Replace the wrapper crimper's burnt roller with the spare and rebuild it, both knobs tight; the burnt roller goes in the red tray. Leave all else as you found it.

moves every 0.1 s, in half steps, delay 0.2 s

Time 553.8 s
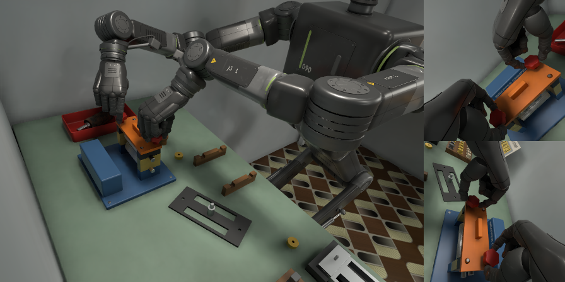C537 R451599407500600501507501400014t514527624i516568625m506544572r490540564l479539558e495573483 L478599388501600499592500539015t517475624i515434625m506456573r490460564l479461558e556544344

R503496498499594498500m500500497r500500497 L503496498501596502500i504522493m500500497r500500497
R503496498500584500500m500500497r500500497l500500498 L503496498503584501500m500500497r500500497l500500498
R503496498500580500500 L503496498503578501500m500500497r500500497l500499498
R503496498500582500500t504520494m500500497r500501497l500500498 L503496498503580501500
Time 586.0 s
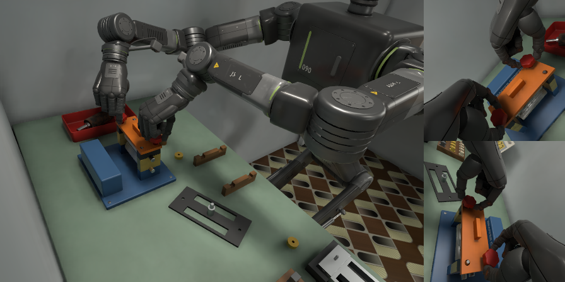C537 R451600407500600499510499400013t515527624i517566625m506544572r491540563l479539557e493570488 L478599388500600499592500538012t511473624i524436625m506457572r490459563l479461558e558547341

R503498501501566502500t507543478i508457477m500500497r500500497 L505496494500566500500t515457478m500500497r500500497l500500498
R503496501500570500500m500500497r500501497l500500498 L504496495500566500500i507542476m500500497r499500497l500500498
R501496502499560498500 L503498498500554500500
R501496502500546500500m500500497r500501498l500501498 L503498501502540499500t506459479m500500497r500499497l500499498
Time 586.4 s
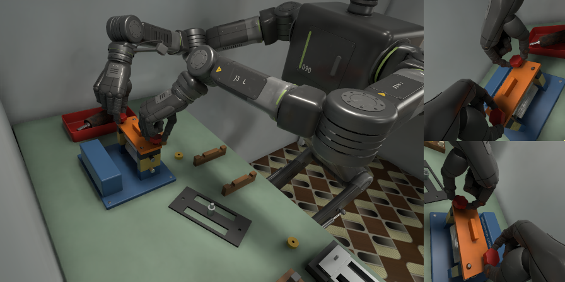C537 R451600407499600500485500401012t514529624i516568625m506544568r490540560l479539555e494572493 L478599389500600499599500514012t514471624i516433625m506456568r491459560l479460555e561546337

R503496501500538500500 L503496501502534499500
R501496502500532500500m500500497r500501498 L503496501501532502500t501460480m500499498l500499498
R501496502500530500500 L504496502501532502500
R501496502501532502500t510542478m500501498r499501499l500501499 L504496502500532500500t498460480i509545476m500499498r499499499l500499499
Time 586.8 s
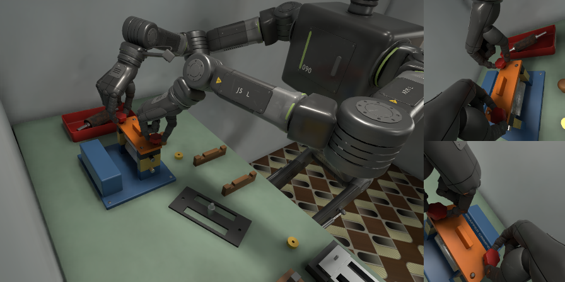C537 R452600407500600499451499413012t512529624i516567625m506544565r490541558l479540552e495575496 L478599388500600499598499482011t522471623i515432625m507456565r490459557l479460552e564547334

R501496502501532502500 L502496503500532500500e500498500
R499496503500532500500 L502496503500532500500
R499496503502532499500t514542478r500501499l500501499 L502496503502532499500
R499496503502532499500 L502498503502532499500t496462481i509546475r500499500
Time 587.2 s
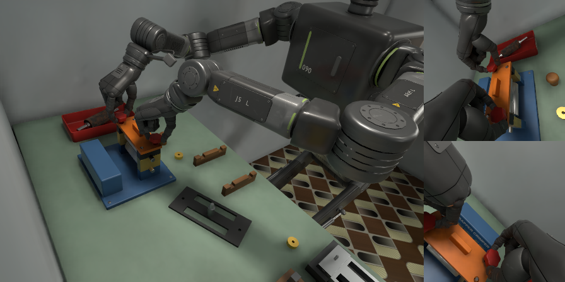C537 R452600407499600499434499425012t510529623i516567625m506545562r490542556l479541551e496576495 L478599388500600499592500461011t522470623i515432625m507455563r490458556l478459551e565548333

R499496503502534499500 L502496503500532500500
R499496503500534500500 L505496504500532500500
R499496503501528502500t516543478i507458477 L505496504500528500500t494462480i509546474
R501496504503516501500 L505496504500518500500
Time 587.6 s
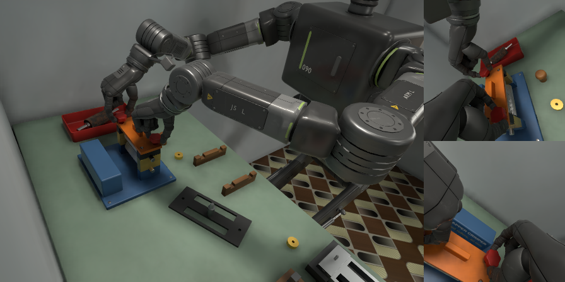C537 R452600407500600499419499441012t509529623i517567625m506545562r490543556l478542551e496577493 L478599387500600500582500442011t523469623i514431625m507455562r490457556l478458551e565549334

Rt517543477
Lt493462481i509547474
Rt518543477
Rt516538482i505462482 Lt493467485i508542479
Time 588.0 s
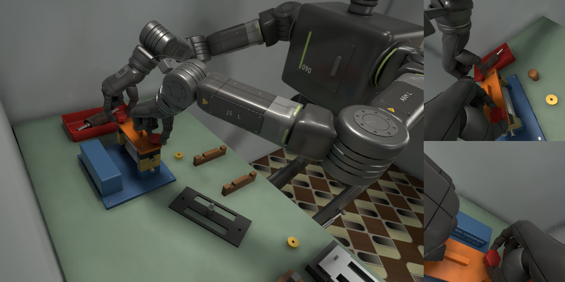C537 R452600407500600499413499451012t509529623i517567625m506545562r490543556l478542551e496577491 L478599388499600500574501433011t522469623i514431625m507455562r490457556l478458551e564551334

Rt508517495i501483495 Lt496485496i503519495
R501494504t500499500i499500500 Lt501500500i500499500
Rt500499500i500501500 L503494501t500500499
R501492504t500499500i500502500 L503492501t500501499i500498500
R502480503t500499500i500501500 L503480501t500501500i500498500
R503466501t500496500i500503500m500500501r500500501e491480494 L503466501t499504500i500496500m500500501
R504448502t503488501i499511500m500499505r500499502l500499501e488472494 L506448498t496513501i500490500m500501505r500500503l500501501
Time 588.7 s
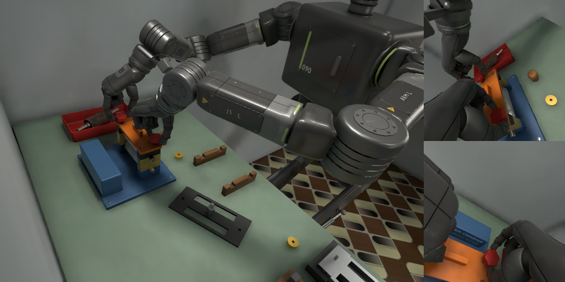C537 R452599407500600500412499452016t508527623i517570625m506545562r490543556l478542551e496577491 L478599388499600500574500432015t523472623i514429625m507455562r490457556l478458551e564551335

R503436508t505488501i499511500m500498507r500498506l501498505e488468496 L511436498t495513501m500502507r500501504l501502505
R506428523t505491501i498507500m500498508r500499504l500498504 L524430496t495509501i501495500m500502508r500502507l500501504
R507430539i499500500m500500506r500499506l501499506 L541432496t496504500i501500500m500500506l500501503
R510450556t502499500m500501505r500499505 L559450494m500499505r500500503l501502503e535470466
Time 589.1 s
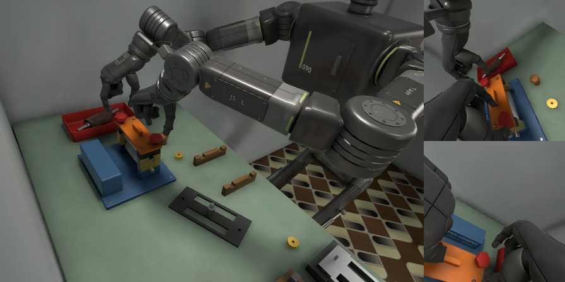C537 R452590408500600500412500452029t511518624i516579626m506544567r490542558l478541552e494572490 L479590388499600500573500432028t520482624i514421625m507457567r490457558l478460552e564546334

R511468565r500499505l501500504 L568468492i500501500r500500502
R510488561r500500502l500500502 L563486493t499500500r500500502l501501502
R506496547r500500501 L550498495l500500501
R504502527 L529502497501500497500r500501501l500499501
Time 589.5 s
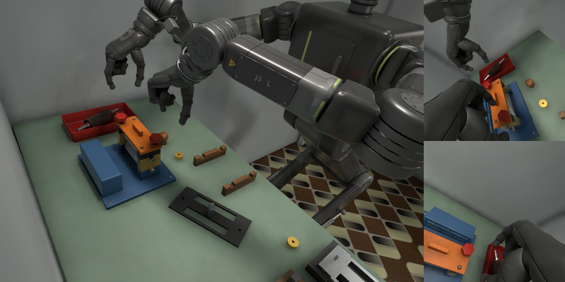C537 R453580418500600500412499452032t514514624i515579626m506544574r490540565l479539558e493568498 L489579387499600500574500432032t516486624i515420625m507456574r490459564l479462557e571540327

Lr500501501
Ll500499501
hold
Ll500500501
